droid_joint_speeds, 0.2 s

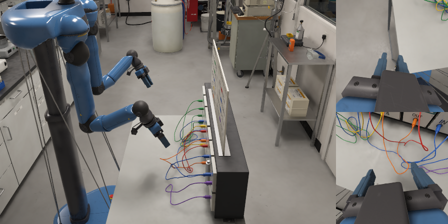R joints 26 -5 126 21 -102 -39, 438 -303 201, 42 18 -89, 36 -93 -2, 94. L joints 39 -6 126 28 -104 -54, 407 354 201, 45 -21 -87, -42 -91 0, 28. Torso joints 809. Base. Camera 365 -1627 1094, 7 87 -49, 100 -9 -3

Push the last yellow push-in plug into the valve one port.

[0.77, -0.04, -0.04, 0.41, -0.13, -0.84, 0.00, -0.01, 0.01, -0.01, -0.01, 0.00, 0.01, 0.71, 0.000, 0.000, 0.000, 0.00]
